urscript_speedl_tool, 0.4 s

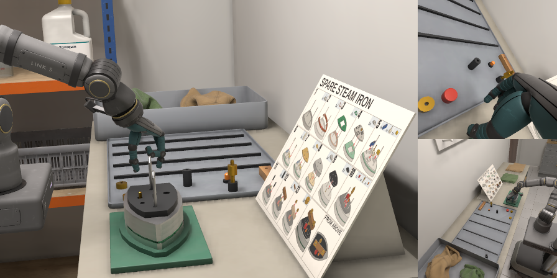R -142 373 1310, -5 100 -3, 81 6 59, 26, tips 13 12 104, 13 66 105, 5 37 63. Base. Camera 467, -1 24 97, 100 4 0

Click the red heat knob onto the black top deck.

speedl(in_tool([0.049, 0.033, 0.040, -0.07, 0.00, -0.08]), a=5)
rq_move(172)
set_thumb([0.000, 0.000, 0.000])
set_index([0.000, 0.000, 0.000])
set_middle([0.000, 0.000, 0.000])
set_base([0.000, 0.000, 0.000])
